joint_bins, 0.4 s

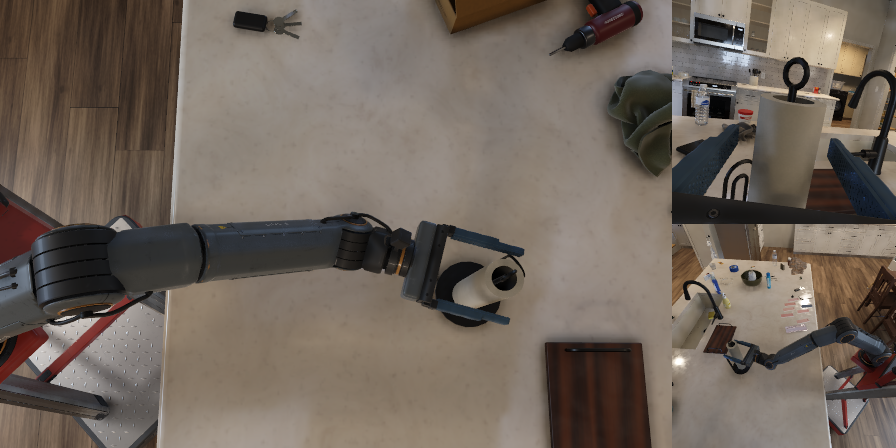R joints -58 47 81 -140 46 149, 647 722 238, 87 50 0, 50 -87 1, 105. Torso joints 646. Camera 528 446 1263, -15 14 -98, 70 71 0

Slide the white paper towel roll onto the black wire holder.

120 98 166 133 138 128 209 128
